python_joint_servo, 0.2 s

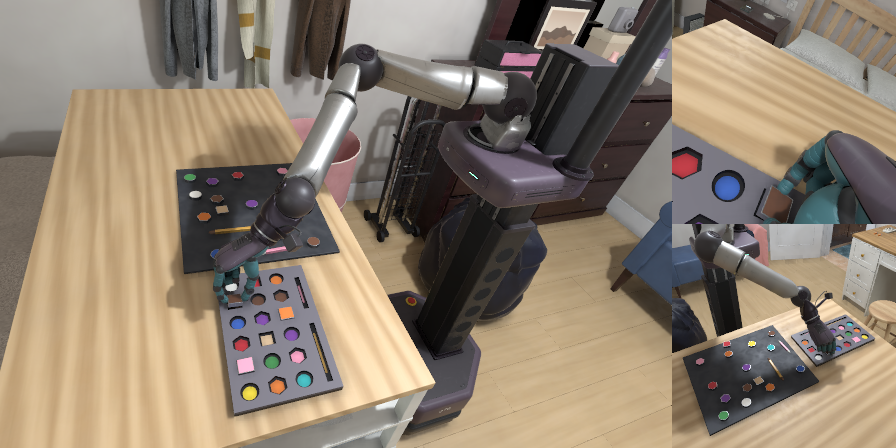R joints 21 87 61 74 59 -35 -96, 715 165 930, 5 21 -98, 100 -3 5, 12, tips 15 28 125, 15 67 125, 7 44 65, -10 42 58, -22 41 53. Torso joints 851. Base. Camera 788 699 1591, -34 -69 -64, -93 33 14
arm.servo_j([0.374, 1.521, 1.065, 1.298, 1.028, -0.616, -1.673])
arm.gripper.move(0.012)
arm.move_thumb(0.015, 0.028, 0.125)
arm.move_index(0.015, 0.067, 0.125)
arm.move_middle(0.007, 0.044, 0.065)
arm.move_ring(-0.010, 0.042, 0.058)
arm.move_little(-0.022, 0.041, 0.053)
torso.move(0.851)
base.move(0.000, 0.000, 0.000)

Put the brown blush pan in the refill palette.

arm.servo_j([0.369, 1.518, 1.061, 1.299, 1.023, -0.626, -1.669])
arm.move_thumb(0.015, 0.027, 0.125)
arm.move_index(0.015, 0.068, 0.125)
arm.move_middle(0.007, 0.044, 0.064)
arm.move_ring(-0.010, 0.041, 0.058)
arm.move_little(-0.021, 0.041, 0.053)
